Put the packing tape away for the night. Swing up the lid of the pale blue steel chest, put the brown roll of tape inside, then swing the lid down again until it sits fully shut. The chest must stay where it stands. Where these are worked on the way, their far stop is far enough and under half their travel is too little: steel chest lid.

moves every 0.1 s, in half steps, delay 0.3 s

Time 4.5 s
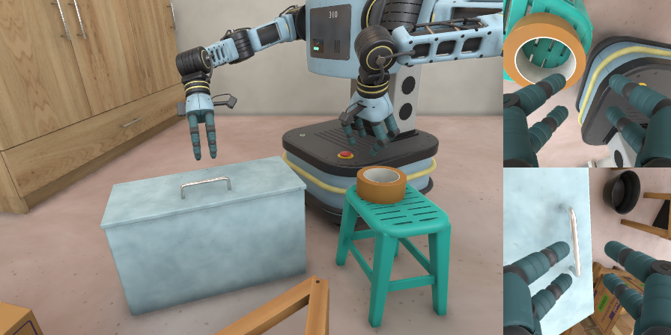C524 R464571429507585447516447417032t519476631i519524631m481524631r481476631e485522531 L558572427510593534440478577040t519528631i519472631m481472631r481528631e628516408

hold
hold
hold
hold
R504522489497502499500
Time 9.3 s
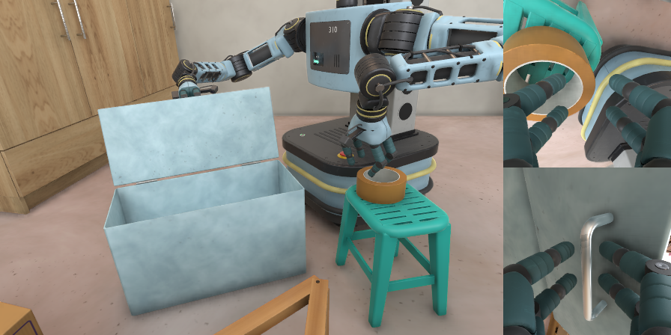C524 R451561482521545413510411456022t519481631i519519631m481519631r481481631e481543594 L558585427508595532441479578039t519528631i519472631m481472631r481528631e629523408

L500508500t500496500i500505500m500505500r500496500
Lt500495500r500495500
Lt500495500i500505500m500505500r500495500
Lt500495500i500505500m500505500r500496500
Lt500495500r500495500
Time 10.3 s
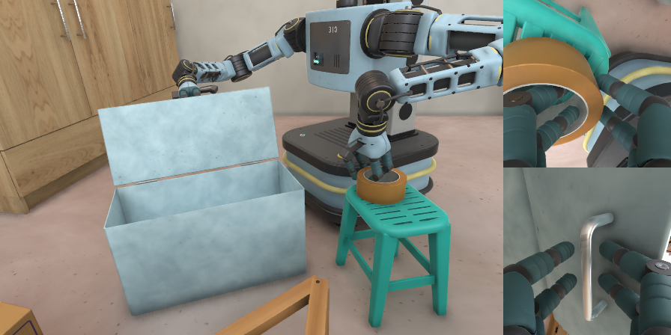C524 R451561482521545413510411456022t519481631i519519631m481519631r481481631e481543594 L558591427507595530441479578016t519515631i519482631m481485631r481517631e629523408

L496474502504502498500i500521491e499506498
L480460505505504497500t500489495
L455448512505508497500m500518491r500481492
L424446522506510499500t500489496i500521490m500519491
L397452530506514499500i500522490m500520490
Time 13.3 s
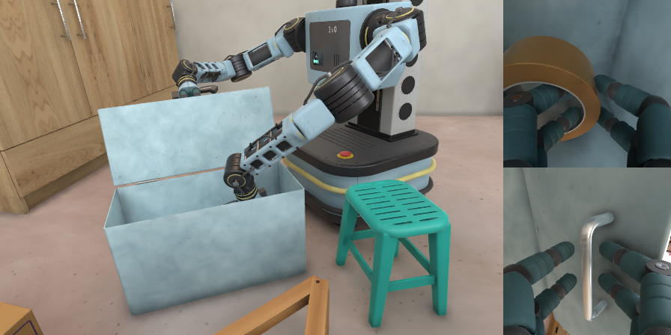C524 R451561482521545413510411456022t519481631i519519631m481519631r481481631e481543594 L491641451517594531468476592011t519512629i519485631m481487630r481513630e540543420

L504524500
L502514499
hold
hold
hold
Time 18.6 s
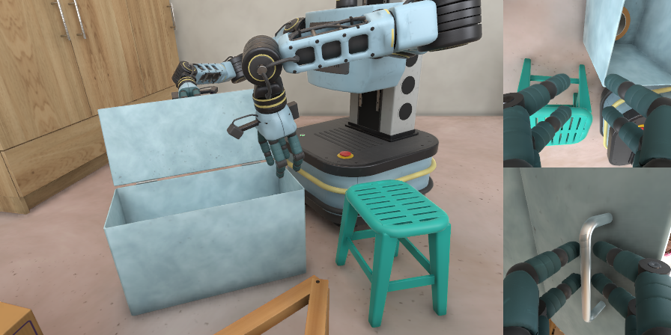C524 R451561482522543412510410458007t519489631i519512631m481510631r481489631e481544593 L507570407513596524467481593031t519524631i519476631m481476631r481524631e576507395

R525468398520496504500t500501500i500500501m500498499r500502499
R530476376525496506500t500512494i500484492m500482490r500519490
R534488365528498507500t500522487i500469479m500468478r500534477
R535508362533500509500t500528480i500461467m500460466r500542465
R536526364533502509500t500526481
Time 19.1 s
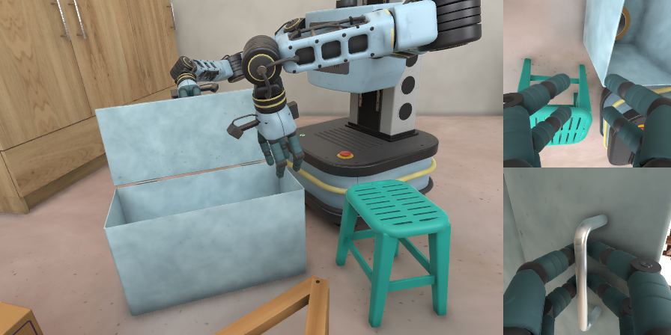C524 R454558470523550416512413452000t519493631i519507631m481506631r481493632e476540580 L507570407513596524467481593031t519524631i519476631m481476631r481524631e576507395

R532546370536504510500i500462468m500460466r500540466
R529562378536506512500t500525483
R526578391535508513500t500522485i500465472m500463470r500537470
R524588405533510513500t500517489i500472479m500470478r500530478
R519586427526512512500i500472480m500469478
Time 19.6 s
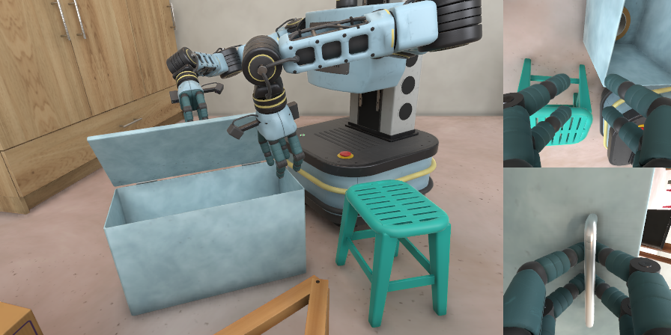C524 R460562443521568430517427434000t519497629i519506631m481504631r481495631e476532550 L507570407513596524467481593031t519524631i519476631m481476631r481524631e576507395

R514578445518512511500t500522484i500463468m500461466r500539466
R509562463512510508500
R506548475507508506500
R504534485503508503500t500523485i500463469m500460466
R503522492
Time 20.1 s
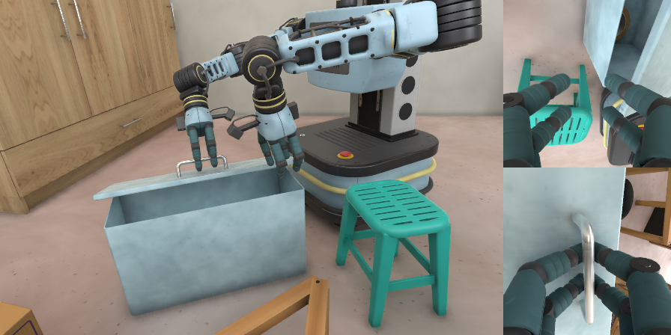C524 R464579426512582443517442420000t519498628i519505630m481504631r481495631e487530528 L507570407513596524467481593031t519524631i519476631m481476631r481524631e576507395

R502514495501504502500
R501510497501504502500i500462468
R502506499
R502504499i500461467
R502502499
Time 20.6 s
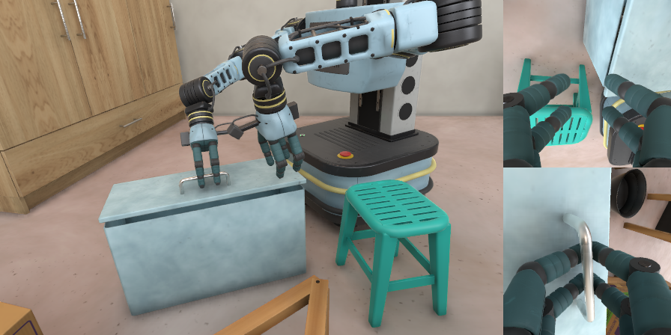C524 R465586423508583445515444418000t519498628i519506631m481504631r481495631e492531523 L507570407513596524467481593031t519524631i519476631m481476631r481524631e576507395

R502502499
R501502502
R501502502502502499500t500524484
R501502502
Rt500517490i500469478m500469478r500531478
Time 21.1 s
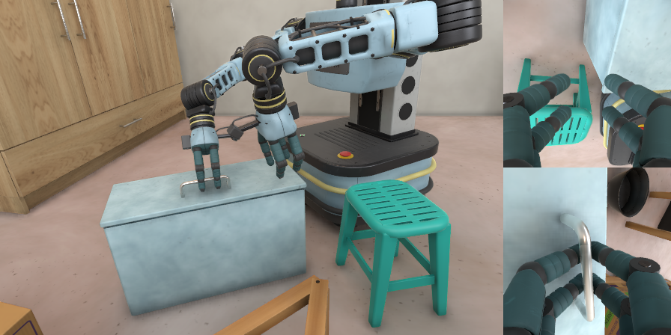C524 R465587423507583445515445418000t519497628i519506631m481504631r481495631e493532522 L507570407513596524467481592031t519524631i519476631m481476631r481524631e576507395

Rt500503499i500488494m500490494r500511494
R502496504t500490502i500506500m500508500r500492500
Rt500482502i500514500m500516500r500484500
R500496504
hold
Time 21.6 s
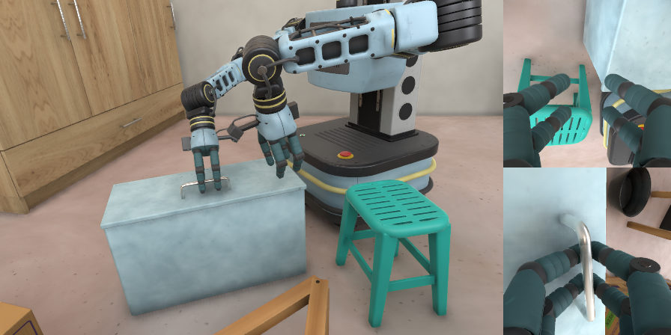C524 R465588423507584446514445417000t519496629i519507631m481505631r481494631e494531521 L507570407513596524467481593031t519524631i519476631m481476631r481524631e576507395

hold
hold
hold
R500472515t500497500i500504500m500504500r500497500
R497444532
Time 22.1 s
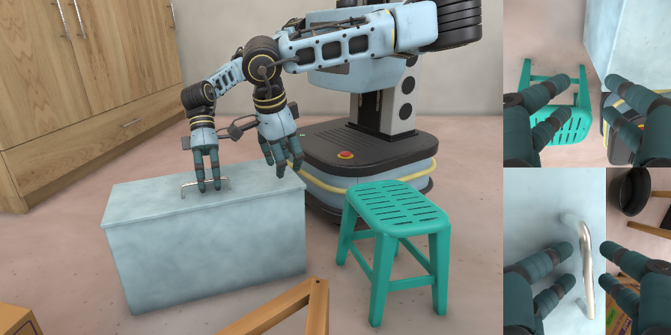C524 R465588423507584446514446417025t519479631i519520631m481521631r481479631e493531521 L507570407513596524467481593031t519524631i519476631m481476631r481524631e576507395

R494412549502498499500m500503500
R492392559t500494500i500506500m500506500r500494500
R493384561t500490501i500509500m500509500r500490500
R494386558
R496400548501498497500t500495500
R495420537
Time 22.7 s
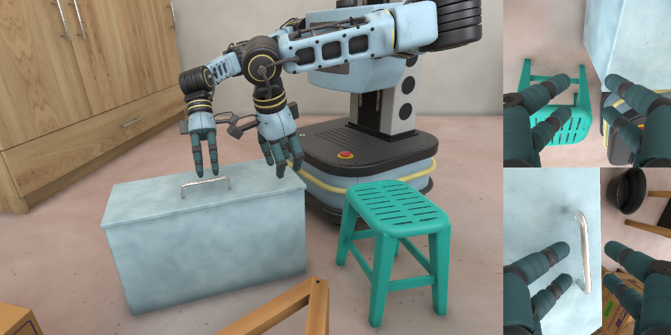C524 R464575430507584447514446417036t519474631i519526631m481526631r481474631e482526534 L507570407513596524467481592031t519524631i519476631m481476631r481524631e576507395

R498448525r500499500
hold
hold
hold
hold
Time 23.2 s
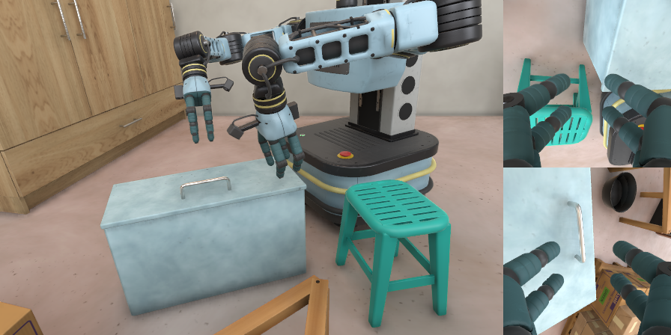C524 R463558438508584447515446417049t519467631i519532631m481532631r481467631e478520541 L507570407513596524467481592031t519524631i519476631m481476631r481524631e576507395

hold
hold
hold
hold
hold
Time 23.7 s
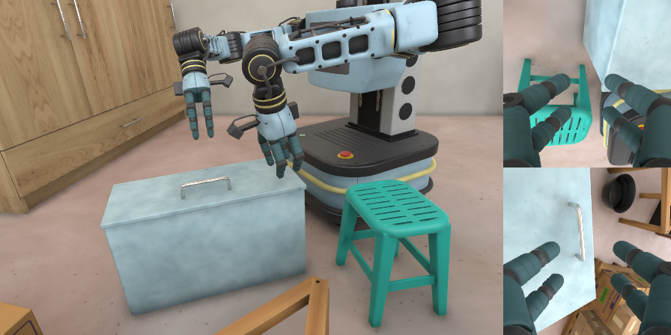C524 R463558438509584447515446417049t519467631i519532631m481532631r481467631e478520541 L507570407513596524467481593031t519524631i519476631m481476631r481524631e576507395

hold
hold
hold
hold
hold
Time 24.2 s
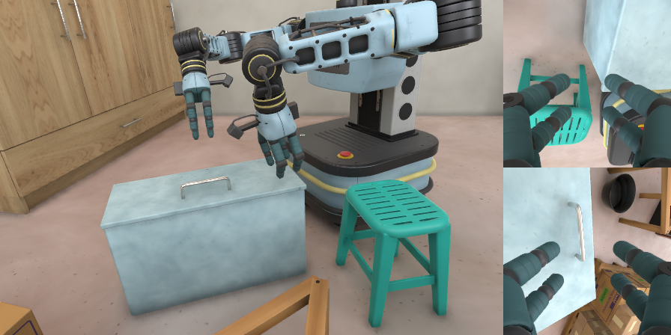C524 R463558438509584447515446417049t519467631i519532631m481532631r481467631e478520541 L507570407513596524467481593031t519524631i519476631m481476631r481524631e576507395

done
